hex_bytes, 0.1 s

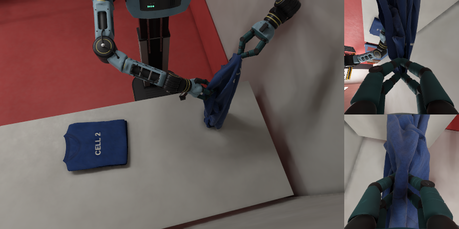R 230 966 514, 86 50 10, -22 20 95, 1, tips 19 -9 132, 19 8 133, -19 9 133, -19 -7 133. L 312 732 555, -60 57 -56, 68 0 -73, 0, tips 19 3 131, 19 -6 132, -19 -9 133, -19 5 133. Base. Camera 1362, 5 93 38, 100 -5 0

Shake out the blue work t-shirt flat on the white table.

800800800800800800FFF800800800800800800800800800800800800800800800800800800FFF800800800800800800800800800800800800800800800
